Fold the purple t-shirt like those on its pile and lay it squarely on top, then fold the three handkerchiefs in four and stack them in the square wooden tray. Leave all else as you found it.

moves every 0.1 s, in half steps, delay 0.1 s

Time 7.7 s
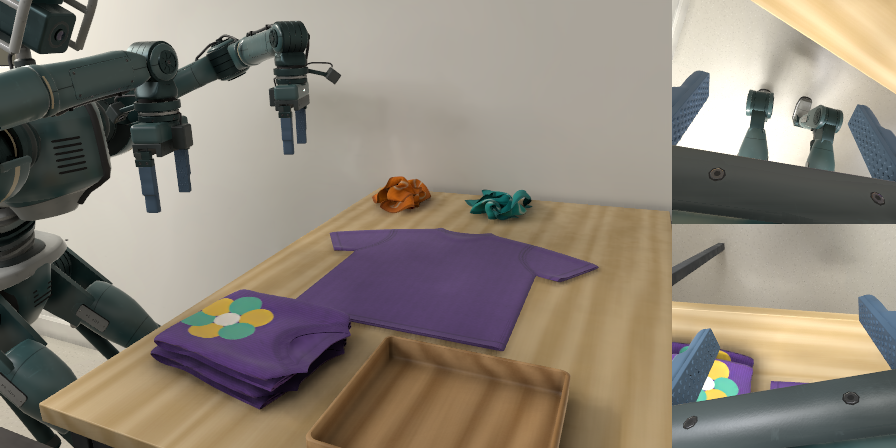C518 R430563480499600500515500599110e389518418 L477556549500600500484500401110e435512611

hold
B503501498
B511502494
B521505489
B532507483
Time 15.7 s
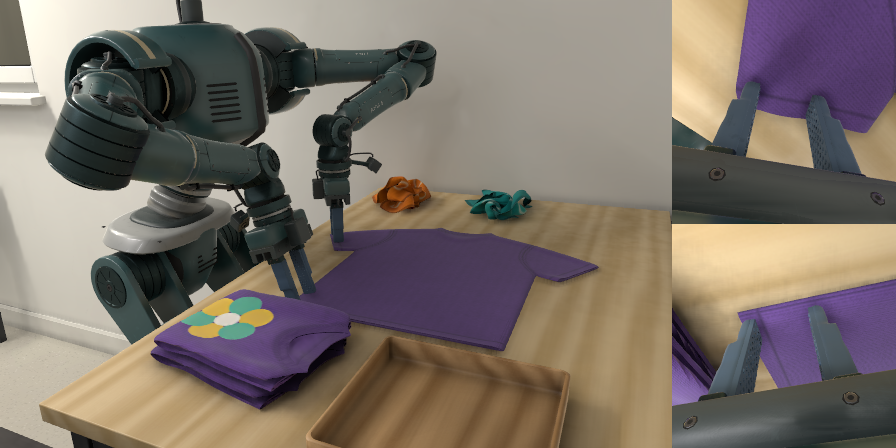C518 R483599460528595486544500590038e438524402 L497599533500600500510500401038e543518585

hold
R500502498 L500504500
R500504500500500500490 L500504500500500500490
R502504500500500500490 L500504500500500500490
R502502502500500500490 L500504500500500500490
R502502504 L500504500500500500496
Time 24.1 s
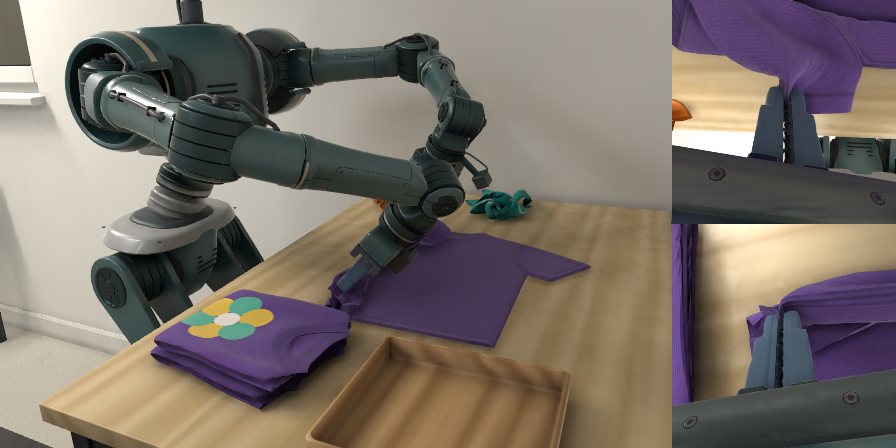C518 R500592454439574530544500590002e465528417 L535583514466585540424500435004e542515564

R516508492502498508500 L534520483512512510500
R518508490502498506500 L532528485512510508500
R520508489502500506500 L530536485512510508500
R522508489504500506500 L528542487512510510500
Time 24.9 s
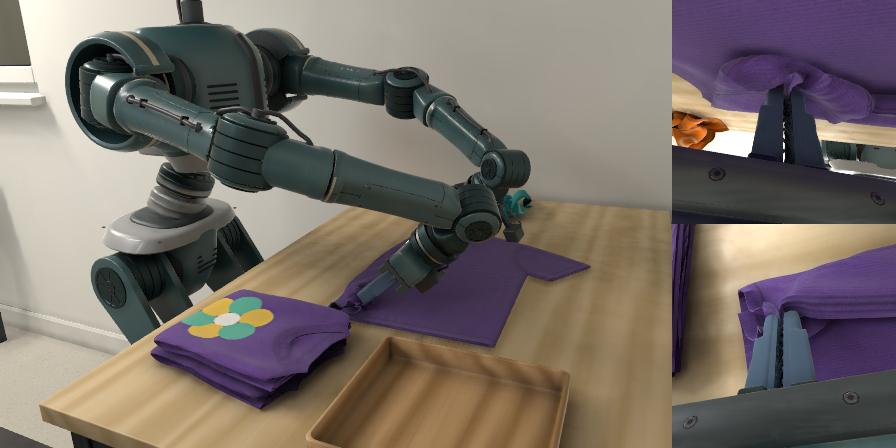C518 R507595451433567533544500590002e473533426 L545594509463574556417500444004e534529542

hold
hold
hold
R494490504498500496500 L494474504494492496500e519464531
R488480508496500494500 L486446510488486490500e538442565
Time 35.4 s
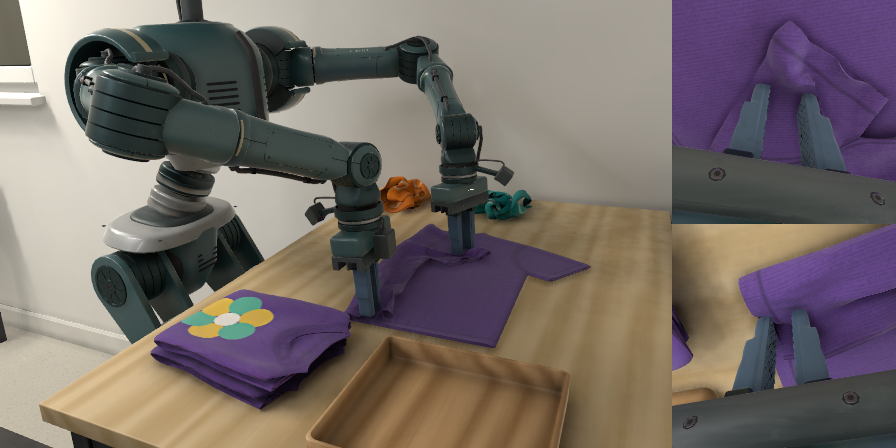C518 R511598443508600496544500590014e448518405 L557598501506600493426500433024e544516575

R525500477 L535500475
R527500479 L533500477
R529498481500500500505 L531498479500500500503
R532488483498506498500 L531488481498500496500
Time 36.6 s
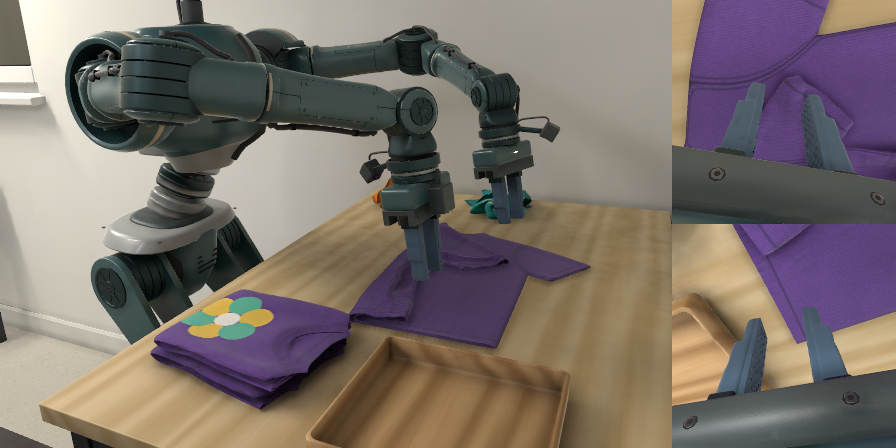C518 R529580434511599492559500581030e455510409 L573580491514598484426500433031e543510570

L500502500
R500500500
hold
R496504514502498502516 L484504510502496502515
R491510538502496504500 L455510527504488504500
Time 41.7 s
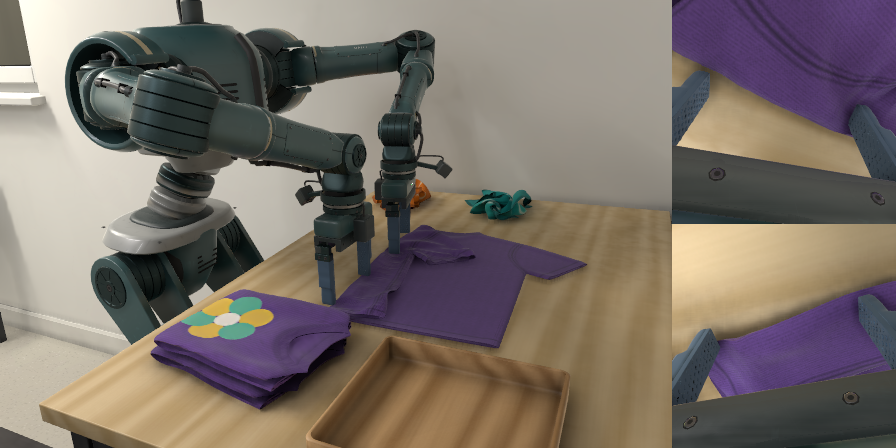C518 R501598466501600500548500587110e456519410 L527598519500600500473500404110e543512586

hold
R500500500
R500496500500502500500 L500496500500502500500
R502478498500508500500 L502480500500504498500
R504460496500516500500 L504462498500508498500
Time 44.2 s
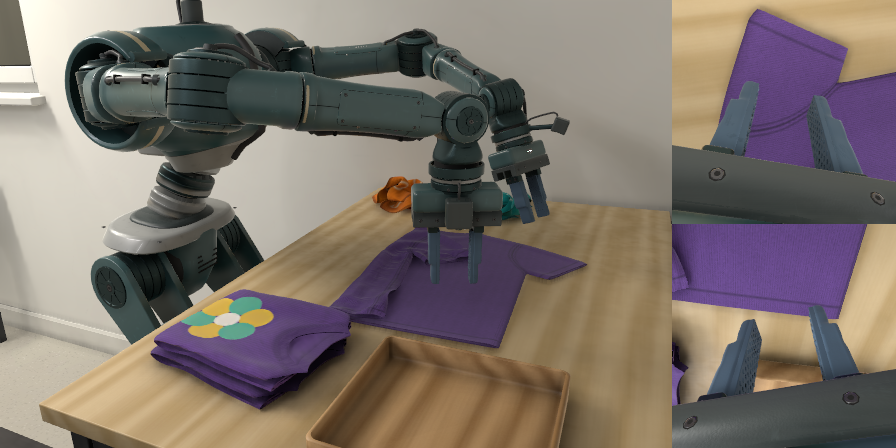C518 R539583431500600500599500488039e467515418 L587582492526592470425500434040e544514575

R527530477500530498500 L539530479494510494500
R525534479500530498496 L537534479494510494496
R523538481500530500500 L533538481494510494500
R522536485500528500500 L528538485496510494500
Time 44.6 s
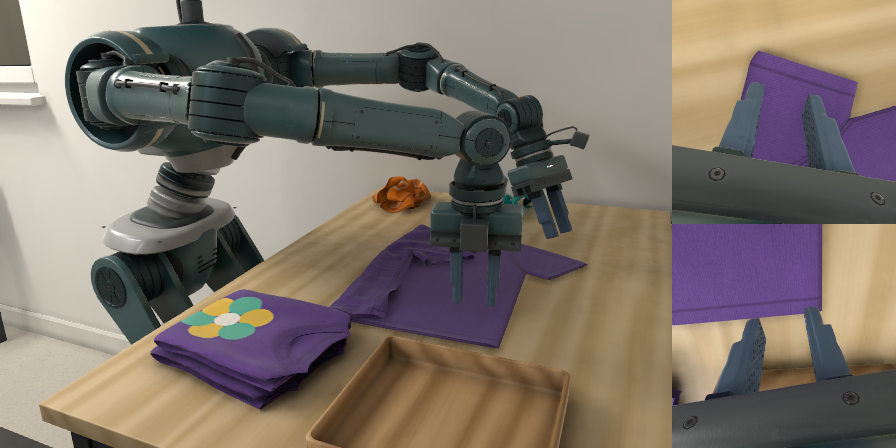C518 R544589426500600500594500465032e472520422 L595588487527590464420500440032e543522569

R514522492500516500500 L516524492
L506508498
L500498498498500500500
hold
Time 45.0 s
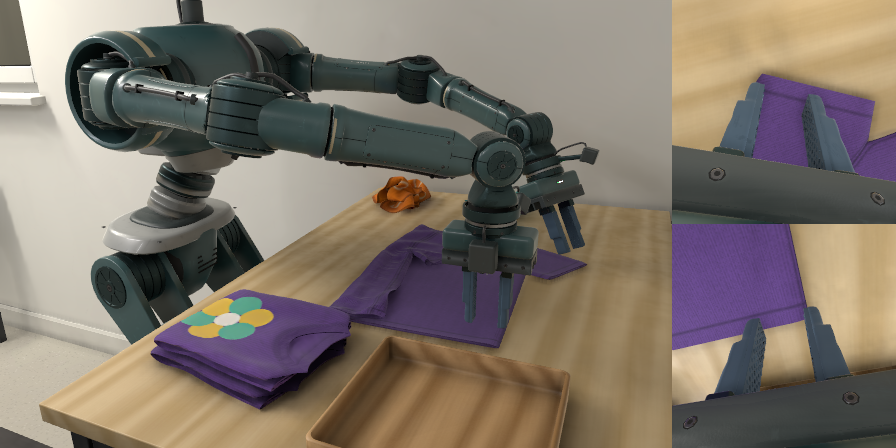C518 R547593425500600500590501456032e473522424 L598592486527588462418501443032e543525567

R500500500
hold
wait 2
L502498500
hold
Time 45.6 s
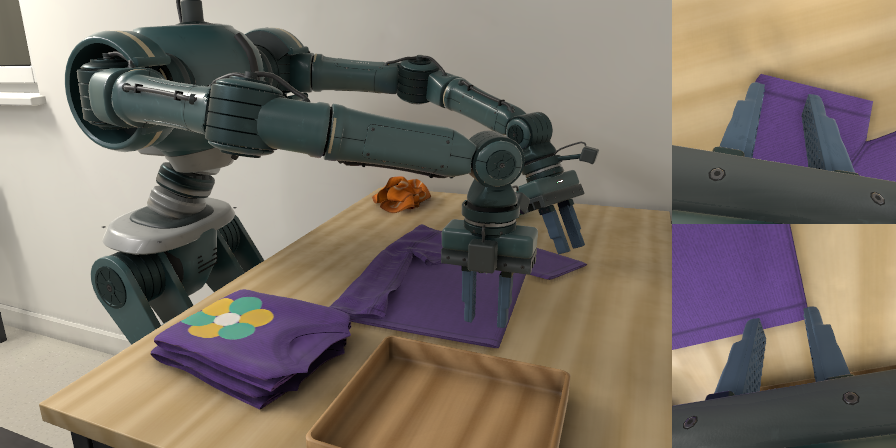C518 R547593425500600500590500456032e473522424 L599592486527588462418500443032e543525567

hold
hold
R500510500 L500508498
R500518500 L500518498e500506490
R500522500 L502522498e498506490
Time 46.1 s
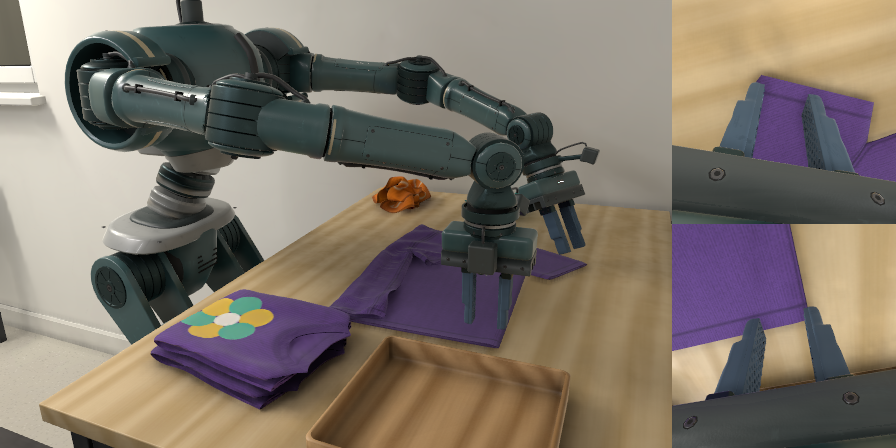C518 R547595425500600500590500456032e473523425 L599594485527588461418500443032e542526567

R500522500 L502520498
R500522500 L502520498
R502520500 L502520498
R502512500
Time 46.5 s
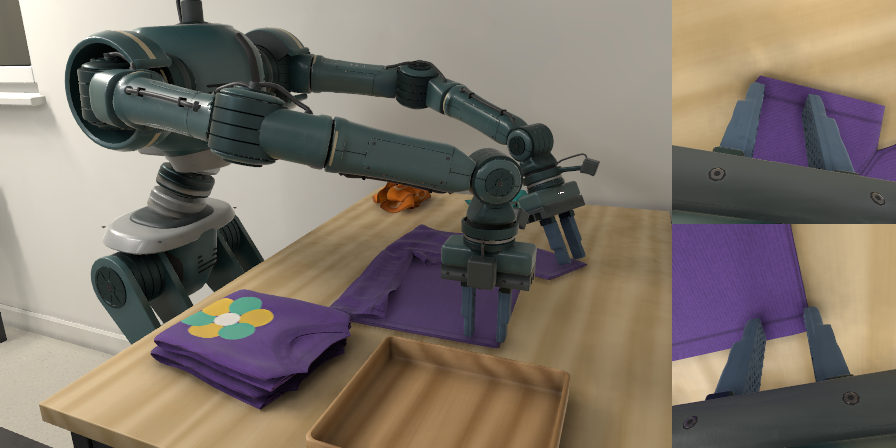C518 R547600425500600500590500456032e474526426 L599598485527588461418500443032e542528565

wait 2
R500502500
R500504500500500500492 L500504500500500500492
R498504502 L498504500
R498504502500500500490 L498504500502500500490
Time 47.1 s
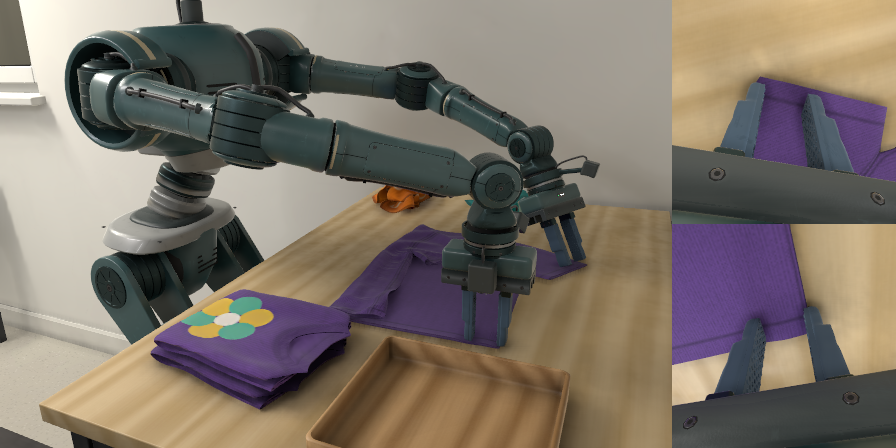C518 R547600425500600500590500456028e474526426 L599598485527588461418500443027e542528565

R496504502 L496504498
R494504502500500500492 L496504496500500500495
R492504502 L494504496
R492504502500500500496 L494504496500500502495
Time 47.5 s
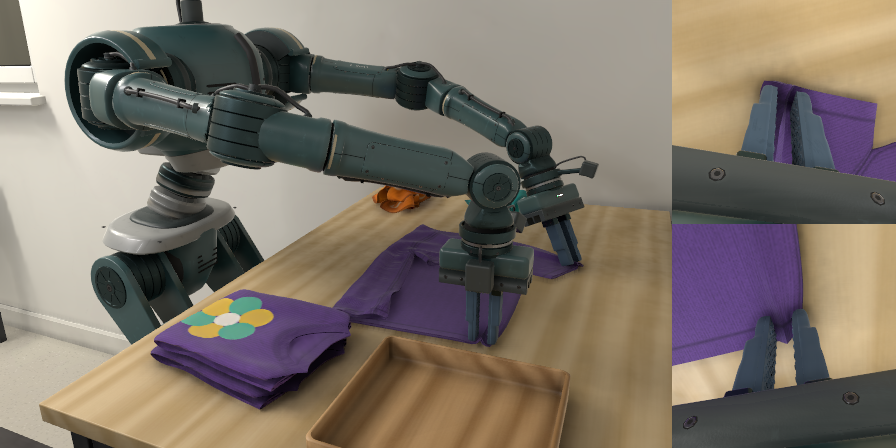C518 R546600425500600500590500456011e473526424 L598598484527588461418500443012e542528565

R492504502 L492504496
R494504502 L494504496502500500495
R494504502 L496504496
R496504502 L496504496
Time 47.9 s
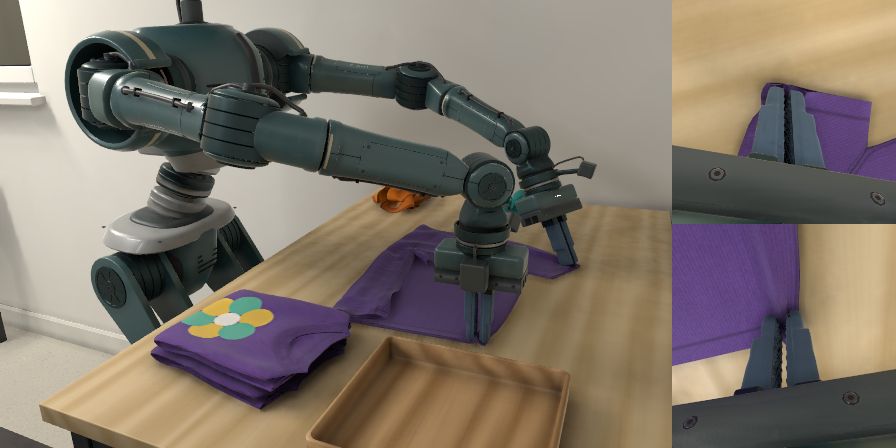C518 R544600426500600500590500456006e472525423 L597598484527588461418500443003e542528564

hold
R498504500
hold
hold
hold
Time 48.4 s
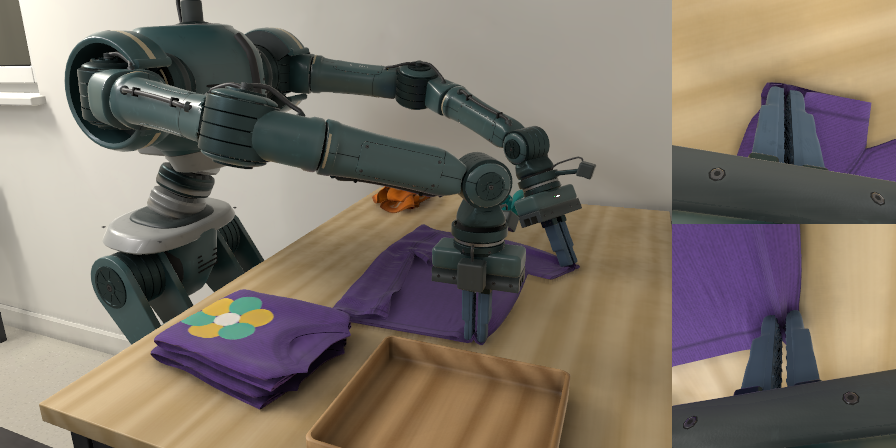C518 R544600426500600500590500456006e472525423 L597598483527588462418501443003e542528564

R500498500498500496500 L496488502502510498500
R498494500496500494500 L494474504504522496500
R498490500496500492500 L494462504504528496500
R498486502498500492500 L490462506506528496500
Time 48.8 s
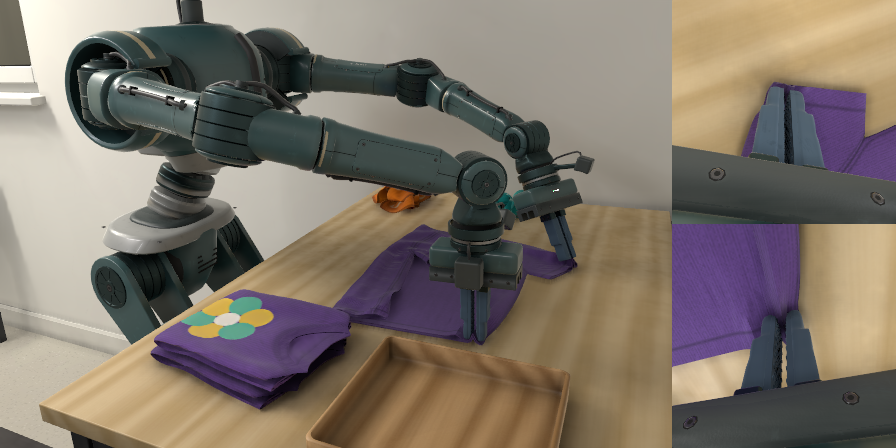C518 R544599427504600498590496457006e470524420 L596594484524588460411503454003e543526567

R498486502498502494500 L488466508506526494500
R498488502496500494500 L486468508506526494500
R498488502496500492500 L484468510506526494500
R496488502496500492500 L482470510504528496500e503478522
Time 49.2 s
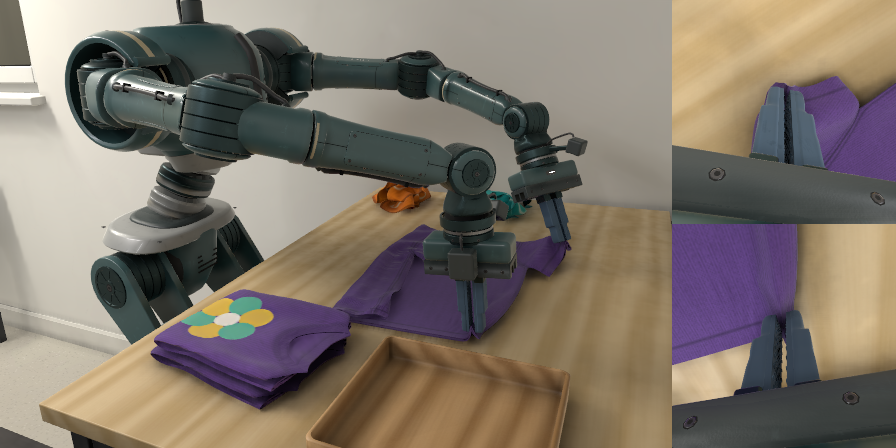C518 R543596427509599495589490456006e467521418 L593587486520589460404509472003e543522571

R494490502496500492500 L480470511504530494500
R496490502496500492500e486480488 L476470513506530492500
R494488504496500492500e488482488 L470470515506530490500
R492486504496500492500e484486488 L466470517504530490500
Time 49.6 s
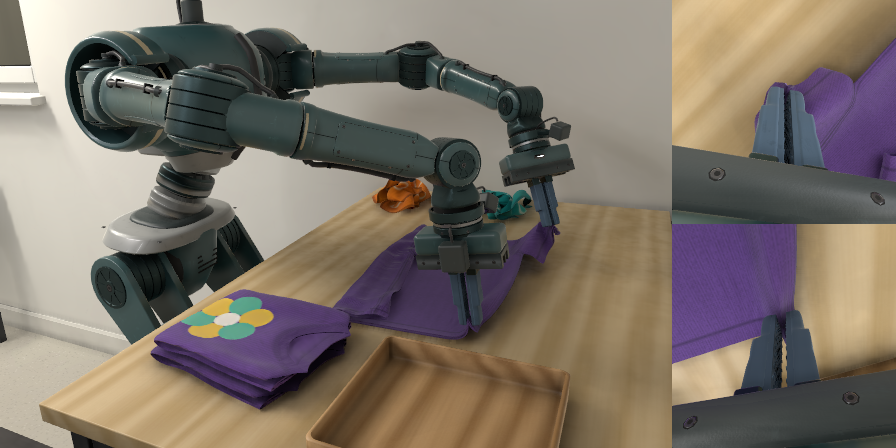C518 R542594428515599492589483457006e464518415 L588580488517590459401516494003e544517577

R490488504496500492500 L465470519504530490500
R490488506496500492500 L461472521506532490500
R488490506498500492500 L459476521506532492500
R488490506496500492500 L459480521506530492500
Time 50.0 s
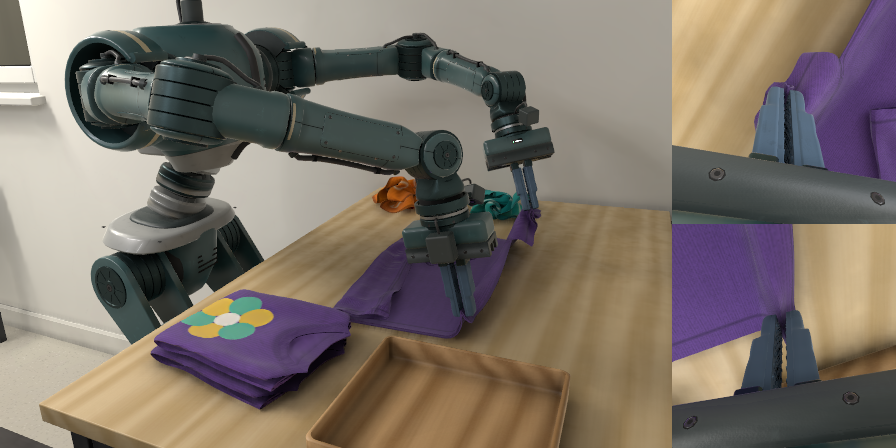C518 R540592429521597490587477457006e460516412 L579574493514590458404523518003e543514585

R488494506496500492500 L459486521506530490500
R490496506496500492500 L461490519504530490500
R488500504496500490500 L461496519502530490500
R488500506496500490500 L461500519500530490500
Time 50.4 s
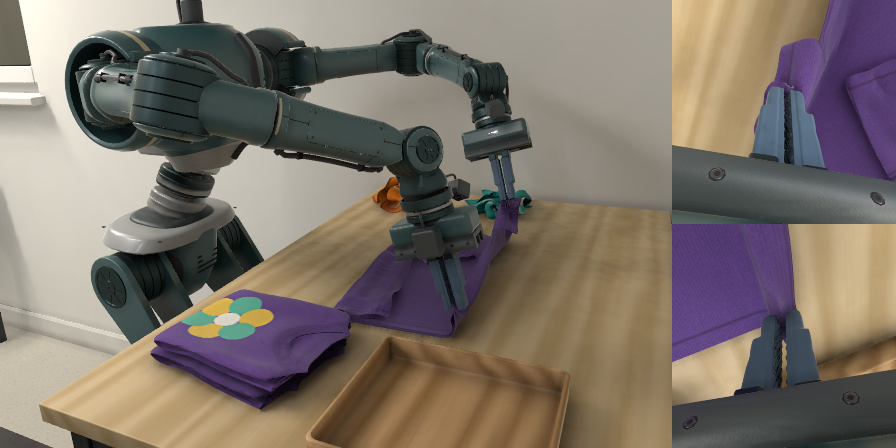C518 R538590430527595486586470458006e456515410 L571572497512590458413529539003e542512592

R488500506496500492500 L461504519498530490500e493498534
R490500506496500492500 L461508519498528490500
R488502506496500490500 L459510521498528488500
R488502504496500490500 L459510519498528488500
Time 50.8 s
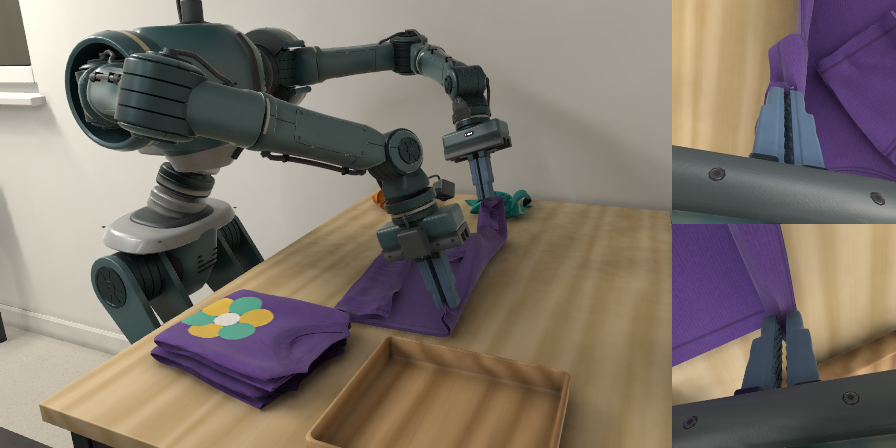C518 R535591431534593483583462459006e453514408 L562573502510588454426537556003e541513600

R488502506496500490500 L461512519498530490500
R488504506496500492500 L464514517498530490500
R488504504496500492500 L466514517498528490500
R490504504496500490500 L468514515498528490500
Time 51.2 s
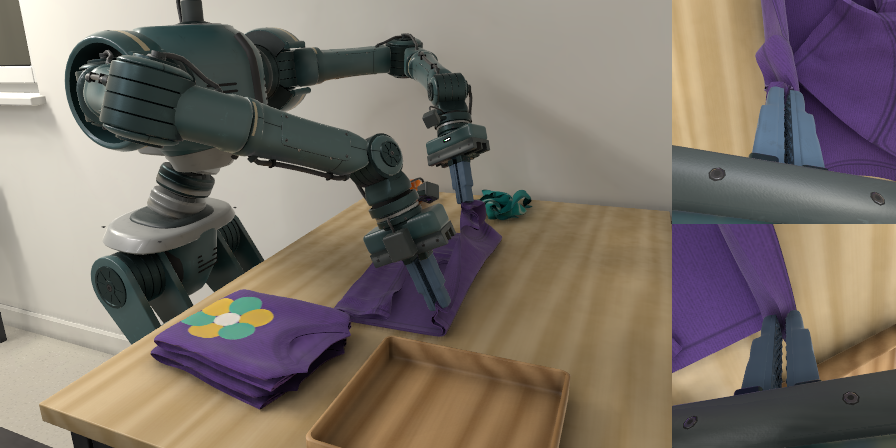C518 R533591432540590481581456461006e450515406 L554576505506587451442544569003e539515606

R492504504496500490500 L472516515498528490500
R492504504496500492500 L474518515496528492500
R492506504496500492500 L476520513494528492500
R492508504496500492500 L476524511494526492500e492510518
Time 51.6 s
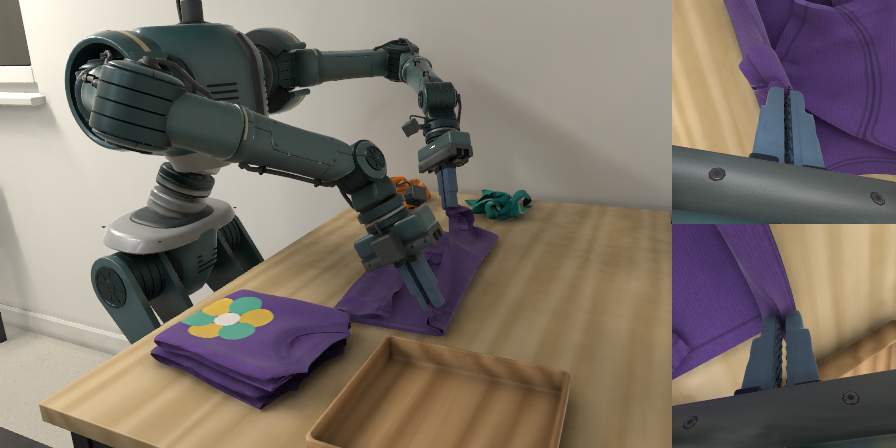C518 R531592433546586478577449462006e448516405 L548579508502585447461549578003e537518611

R492508504496500492500e496502498 L478528511494526492500e492512516
R494508502496500492500 L480530511494526492500e492514516
R494508502496500492500 L480534511494528494500e494516510
R494512502496500492500 L482536508494528494500
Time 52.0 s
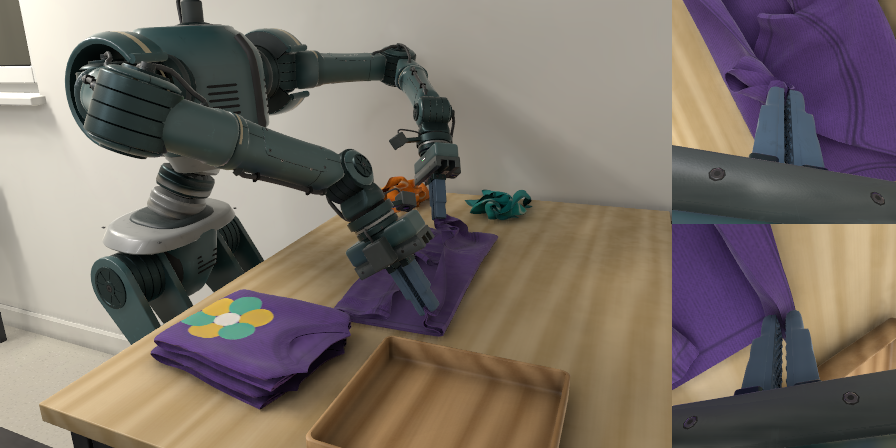C518 R529594434551582475574443464006e447518405 L544586510495582443480555581003e535521614

R494512502496500492500 L484536508494526492500
R494512502496500492500 L486536506494524492500
L492522504496516496500
L498508502
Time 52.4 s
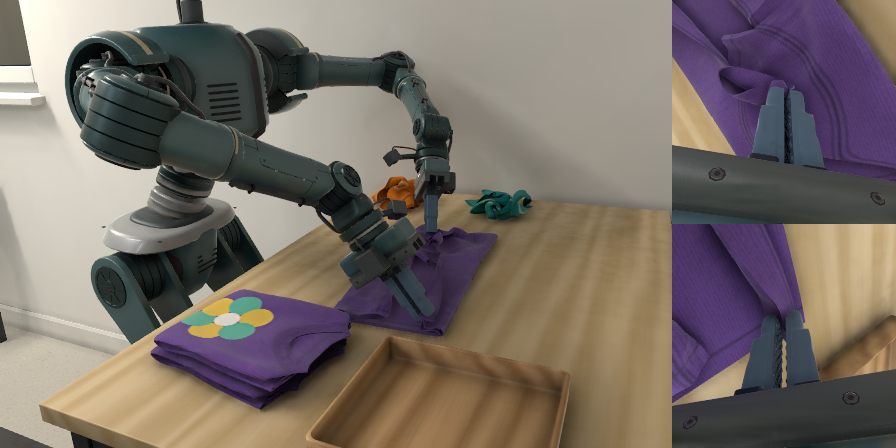C518 R528596434555579473571439465006e446520405 L541593512490580441495559581003e535524615

hold
hold
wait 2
L500500500502500500510
R500502500504500508503 L500502500508500498505
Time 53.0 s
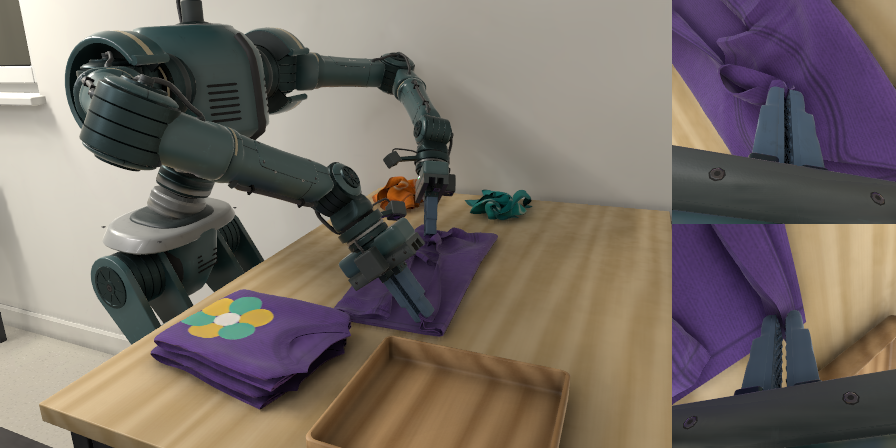C518 R528596434555579473571439465006e446520405 L541593512489580441496559581004e534524615

R500502500508500516508 L500506500516498498503
R500502502511500520500 L498506500518498498500
R498502502511500522500 L498506502518498496507
R496502502511500522500 L496506506522498495500
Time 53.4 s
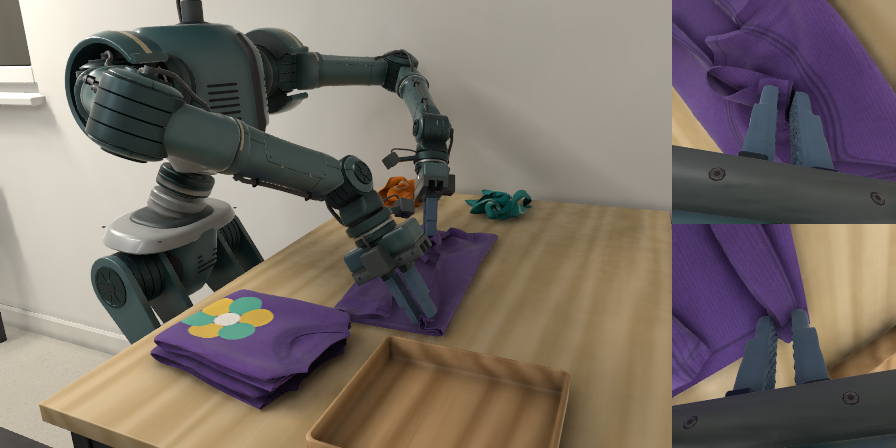C518 R528596435544587479579452462014e449517406 L541594512492587451496549587013e537522610

R494502502511500522500 L494506506524496495500
R492504504511500524500 L490506510526496495500
R488502506511500524500 L488506512526498495500e513480468
R486502506511500522500 L486504514526498495500e513480466
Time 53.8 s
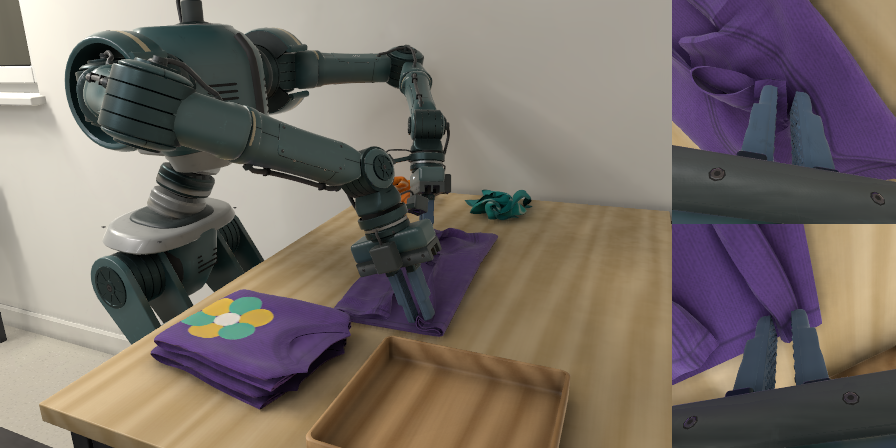C518 R526597435528595486585469458014e451516407 L539595514496595468495532595013e540519603

R486500506511500520500e504502502 L486502514524498495500e509482468
R486500508510500518500e510498506 L486500514520500497500
R486502508508500516500e510496506 L484500514516500500500
R486500506506500514500e506494504 L484500514514500500500
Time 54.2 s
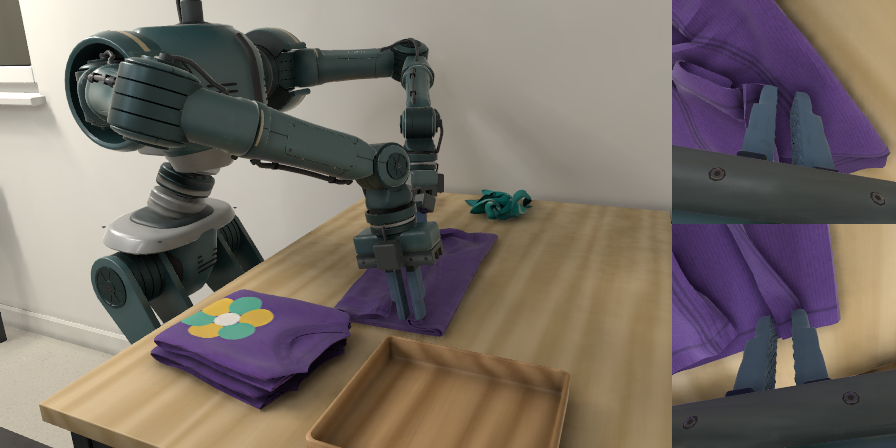C518 R523597437515599493589484457014e453515408 L536596517498598483495517598013e541516598

R484500508506500512500 L484500516514500498500
R484500506506500512500 L484500516514500498500
R484500508506500512500 L484500514514500498500
R484500508506500512500 L488500514516500500500
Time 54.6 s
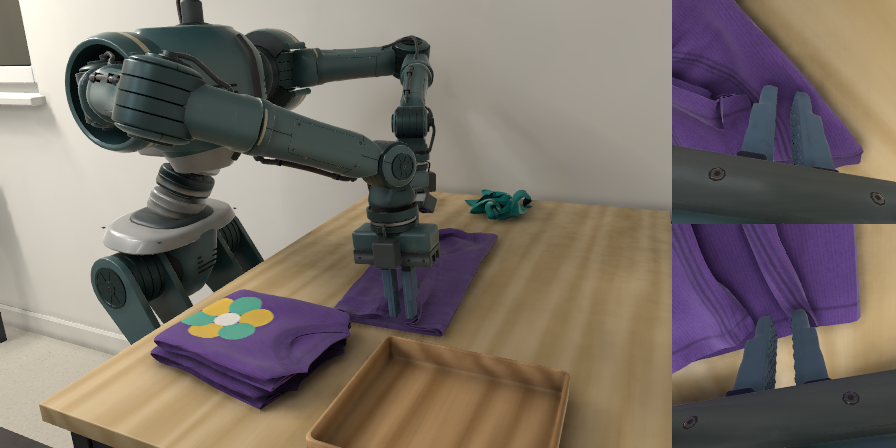C518 R520597439506600498590494456014e454515408 L532596521500600493495507600013e542515595

R484500508504498512504 L492498514514498500505
R484494508502488508500 L494494512508486500500
R484486508500478504507 L496486510502476500505
R484474508500472500500 L498472512500470500500
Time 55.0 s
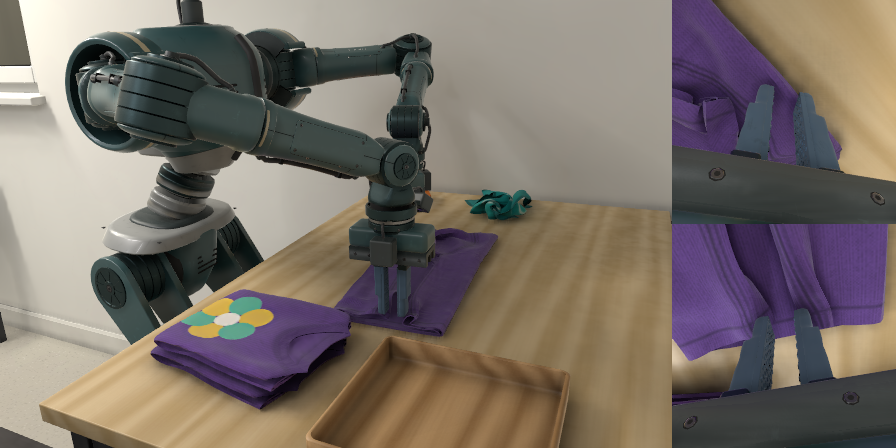C518 R516596440500600500593500464022e454514408 L531594524500600500486500599022e542514594

R484462510500470500504 L498460512500470500504
R486452510500470500500 L500448512500470500500
R486444510500472500504 L500440510500470500504e493470520
R486438510500470500500 L502434510500468500500e491464520
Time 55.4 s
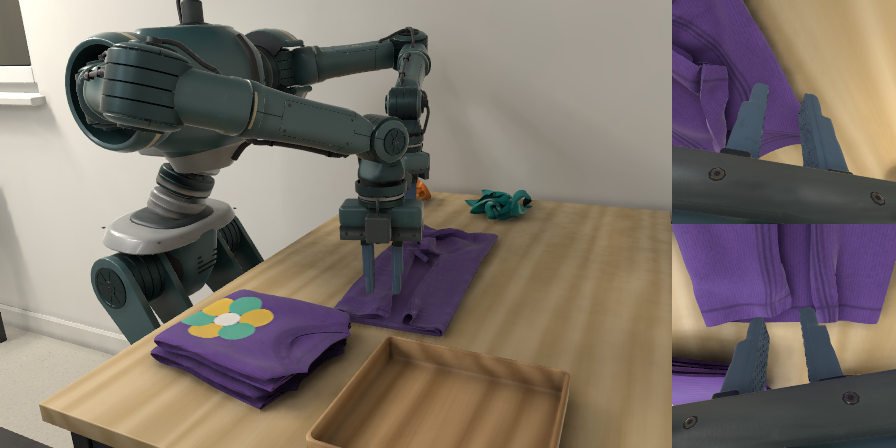C518 R514587442500600500598500483030e451511407 L531585526500600500467500594030e541511597

R486440510500472500500 L502436510500472500500e490468518
R492462506 L502458508500482500500e492480512
R498486504500494502500
hold
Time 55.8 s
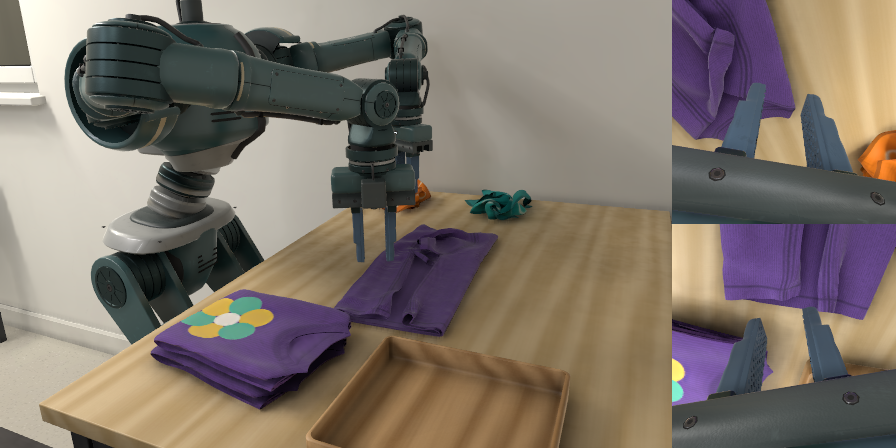C518 R511577444500600500600500498030e448506406 L531575528500600500451501587030e539504601

R500500500500500500500
hold
hold
R494502504494486496500 L515498470502510498503
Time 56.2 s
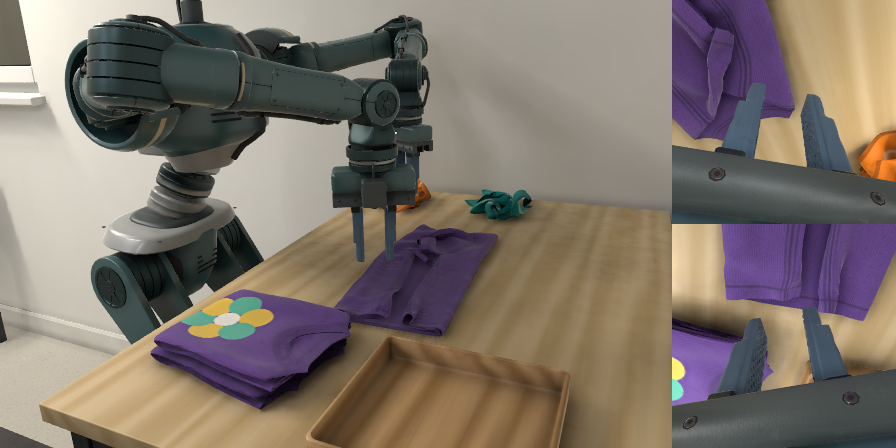C518 R511577444500600500600500498030e448506406 L531575528500600500452500588030e539504601

R486502508490474494503 L528496439502518494504
R482504508488468492500 L532496425502520490500
R484504508488466492503 L530496429504520490500
R486504510488466492500 L528496431504522490500
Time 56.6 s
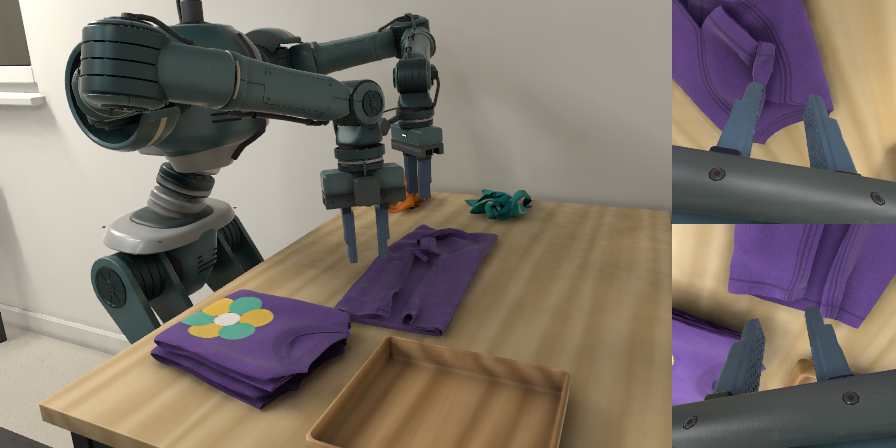C518 R508578446506600492598495521034e447505406 L538574514506600502464501593034e542504586

R486504508488468494500 L526498429502522490504
R486506508488468494500 L522498427502520490500e498494430
R488506508488466492500 L518498427502520490500e494492430
R490508506488466492500 L514498430502522490500
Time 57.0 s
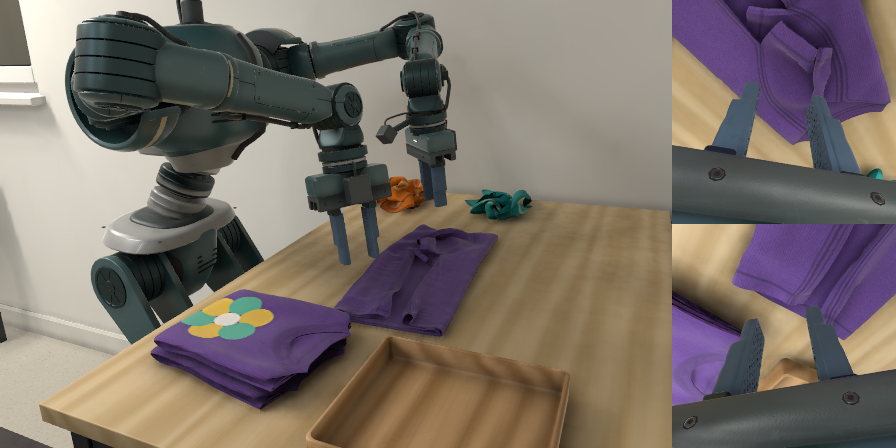C518 R506579448514598486589493545034e445505405 L543573498513599502480501598038e542503571

R490508506488468492504e494496498 L510500432502522492504
R490510506488468492500e496496500 L506500432502520492500
R492510506488468492504e494496498 L500500432500520490500
R492510504488468492500 L496502430500522490500
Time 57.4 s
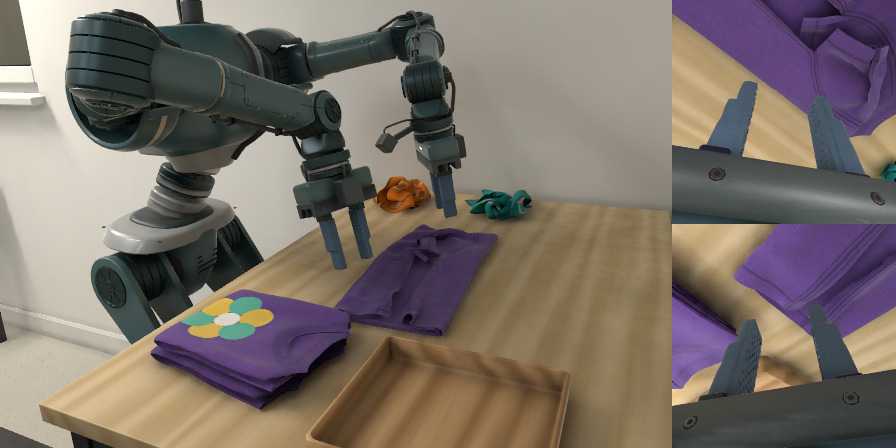C518 R504581449524595482575494565040e444504405 L544574484520598501495500600042e539503557

R494510504488468494500 L492506426498522490500
R496510502488468494500 L488512420498520490500
R496512502488466492500 L484516416498522490500
R498512502488466492500 L482520414498522490500e464518429
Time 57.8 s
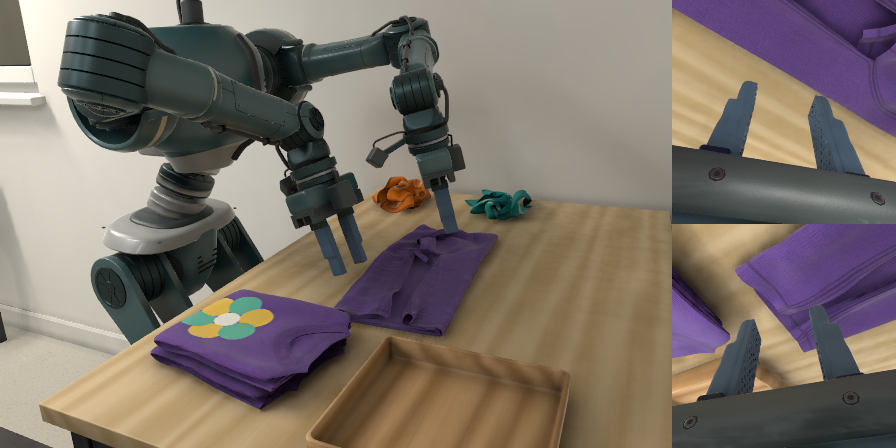C518 R503583450532593480559497580040e443505404 L542575469526597497509500600042e536506546

R498512500488470492503 L480524413496522490500e458518427
R500514500492482496500 L480528415496522490500
R500516500 L480530419498522490500
R502518500 L482530430498522490500
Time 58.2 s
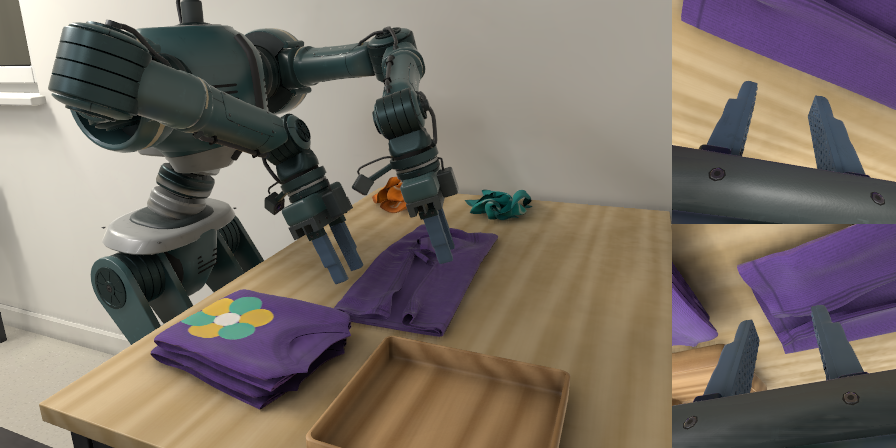C518 R502586450539590480544501590043e442507403 L537581448532594490528501596042e524513527

R502520498 L484530440498522490500
R504520498 L487530454498522490500
R502522498 L489530466498520492500
R502522500 L493528480498512494500
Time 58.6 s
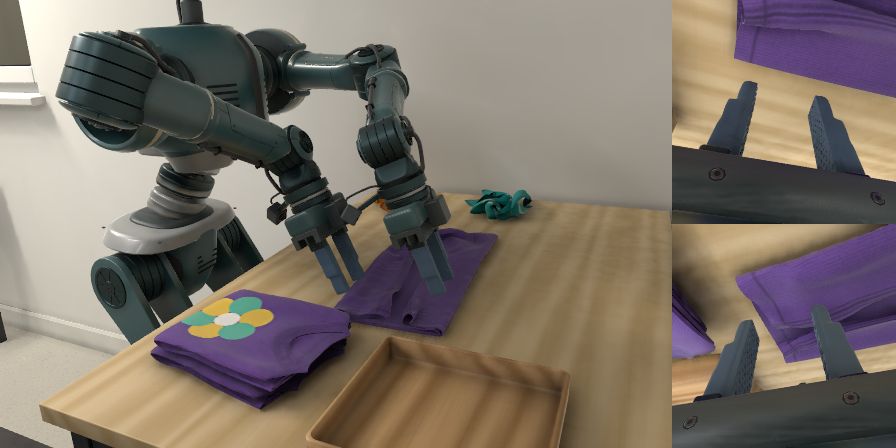C518 R503591449539590480544500590043e443510404 L534588438536592484542500591042e518519520

R500522500 L496530488498504498500
R500522500 L496530492
R500524500 L496530494
R500526500 L498532496
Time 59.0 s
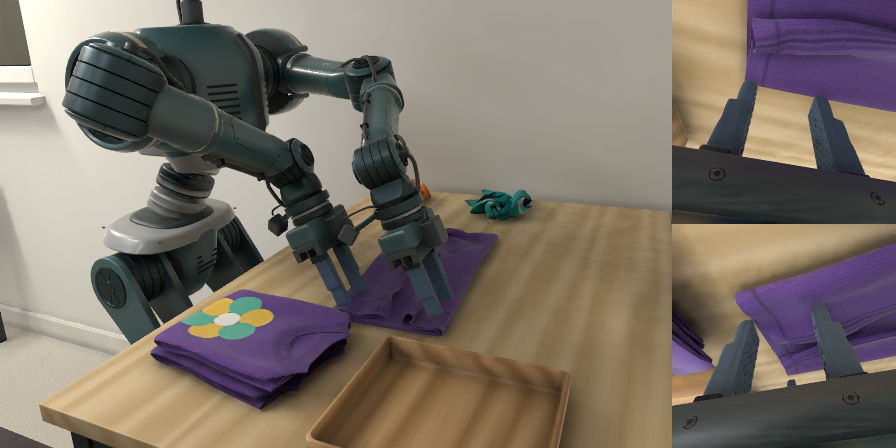C518 R503596449539590480544500590043e444513404 L533594436536591482544500590042e515523518

R500524500 L500532498
R500516500500498500497 L500520500
R500506500500500500509
R498502500500500500490
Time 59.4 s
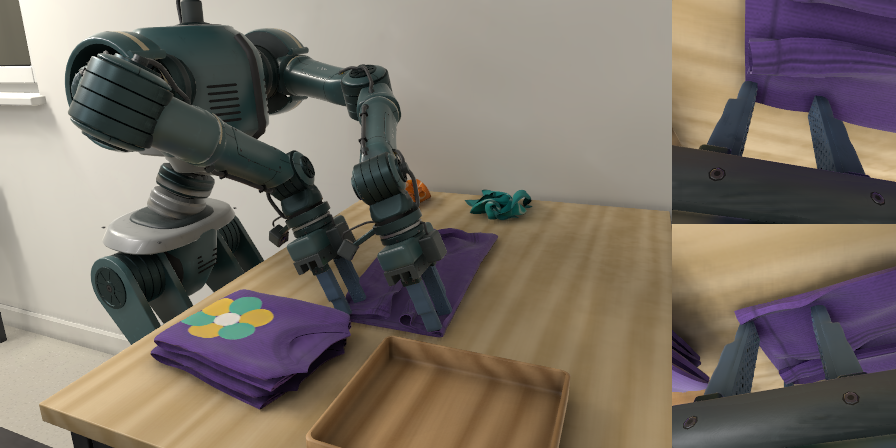C518 R503599449540590480544500590042e445515404 L533598436537591482544500590042e514526518

hold
R500502498500500500504
hold
hold
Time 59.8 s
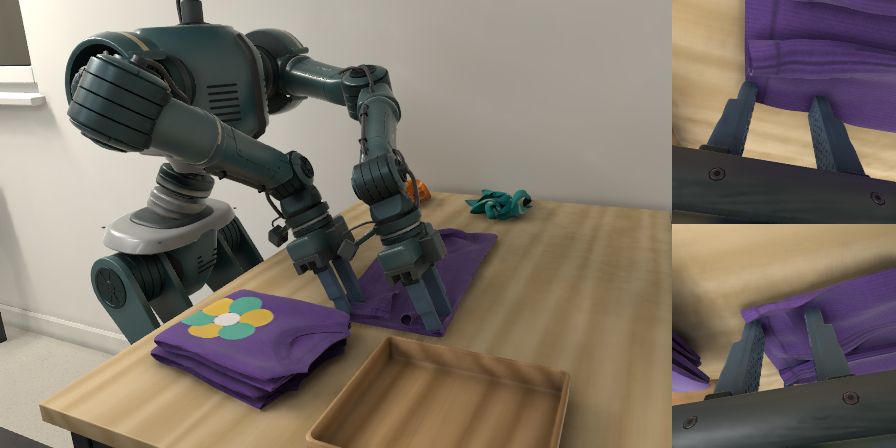C518 R503599449540590480544500590042e445515404 L533598436537591482544500590042e514526518

R500502500
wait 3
R500504500500500500490 L500504500500500500492
R502504500500500500490
R502504502500500502495 L500504502
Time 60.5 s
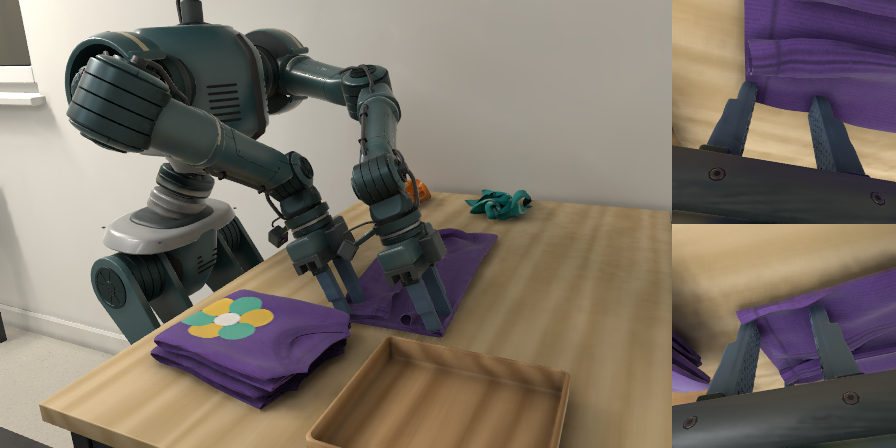C518 R503599449540589480544500590033e445515404 L533598436537591481544500590042e514526518

R500504500500500502503
hold
hold
R500504500500500500492 L500504502502500502494
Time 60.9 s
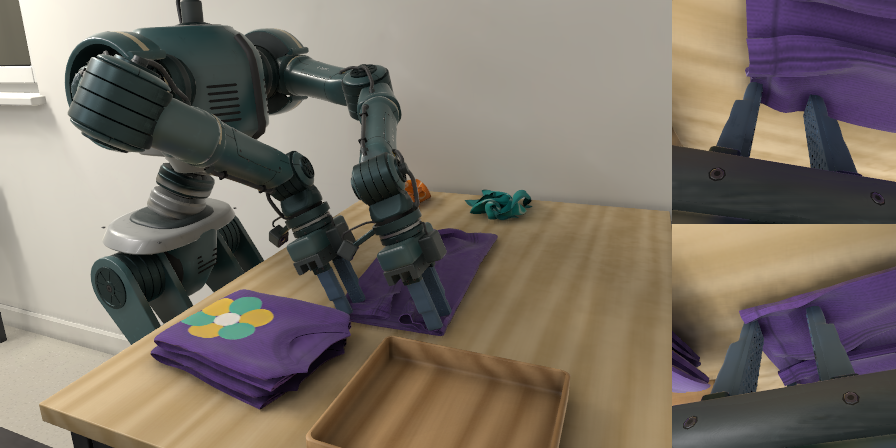C518 R503599450540590480544500590036e445515404 L533598436537591481544500590034e514526518

R500504502 L502504502
R502504504500500502490 L502504504500500500494e502494500
R502504504500500502495 L502504506
R502504506500500500490 L504504508500500500493
